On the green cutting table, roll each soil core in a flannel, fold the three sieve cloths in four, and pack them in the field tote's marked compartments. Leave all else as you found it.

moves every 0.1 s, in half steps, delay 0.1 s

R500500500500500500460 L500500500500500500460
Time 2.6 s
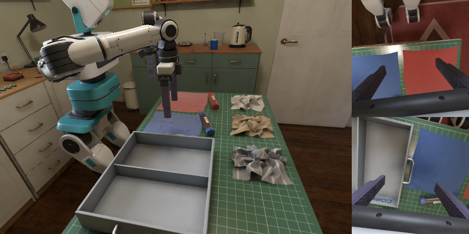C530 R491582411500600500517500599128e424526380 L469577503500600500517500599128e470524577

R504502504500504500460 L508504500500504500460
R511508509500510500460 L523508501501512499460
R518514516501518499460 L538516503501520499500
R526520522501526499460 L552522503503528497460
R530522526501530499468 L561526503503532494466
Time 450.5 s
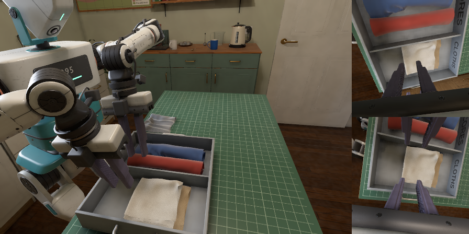C530 R462591331518597517597486479030e385550294 L468590356509597476597486479030e475520447

L503500503 B500500558
R501500501 B500500563
B500500562
B500500555
B500500544
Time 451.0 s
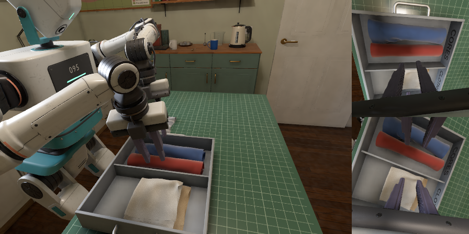C530 R480591352514597521599486499030e414550301 L480591378514597479599486499030e468520469

R499500499 L499500499 B500500529
B500500512
R499500496 L499500496
hold
L500500500
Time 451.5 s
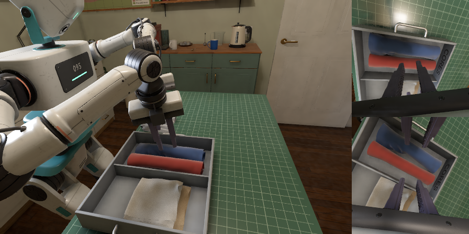C530 R488591365511597522598486511030e426550305 L485591391516597480598486511030e463520478

hold
hold
hold
R495500521500502500506 L496500523500502500506
R489502546500504503500 L494502547500504503500
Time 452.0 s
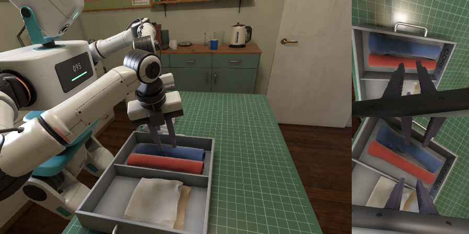C530 R488591364511597522598486511030e425550305 L485591390516597480598486511030e463520478

R484502573500508503500 L492502573498508504500
R480502590501510504500 L487504592500510506500e497504593
R476502597500510506500 L486504601501510504500e489500596
R474502598500510506500 L487504603503510506500
R476504600501510504500 L486506601501510507500
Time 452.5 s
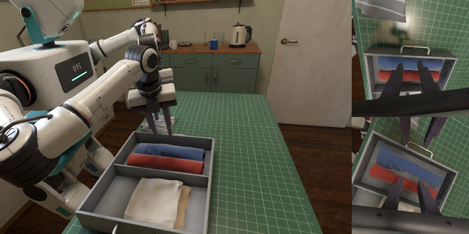C530 R484591382510597522599489504036e434549313 L483591408512597479599488505036e463521499

R477504598501510504500 L486506601501510507500
R476504597501510504500 L486506601503512506500e465516591
R473506597501510504500 L484506600501512504500e456514588
R468512591501510504500 L477514590501510504500
R461522584501512504500 L471522580503510506500
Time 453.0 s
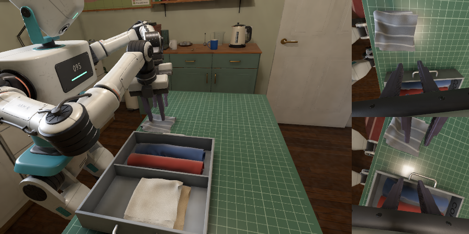C530 R476593412507598520600494493036e446548331 L478593439505597478600493493036e453526526

R455530575501512504500 L465528571503510506500
R451534571501510501500 L461532567501510504500
R448536571501508501500 L458534567503510503500
R451536568503510503500 L461534564503510503500
R460542557501508501500 L467538553500510503500
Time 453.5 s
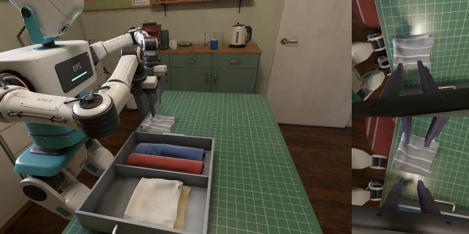C530 R465600431507598520599496484036e452551347 L469600458500598479599497484036e440534543

R468546544501506501500 L472542540500508503500
R478540526501504501500 L481536523e480510514
R488530514 L490526510
R496516504 L497512503
hold
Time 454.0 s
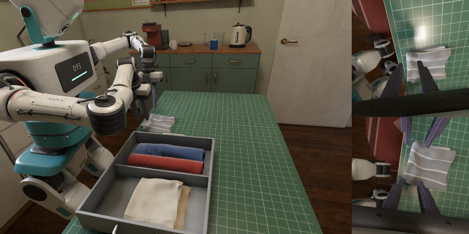C530 R455611444506598520598498478036e453557356 L462610469497598479598498478036e432539551

hold
L500500500
R500502500500500500506 L500502500
R497508506500502500500 L497512497500502500500
R494516508500504500500 L495524494500504500500
R496526507 L495532494
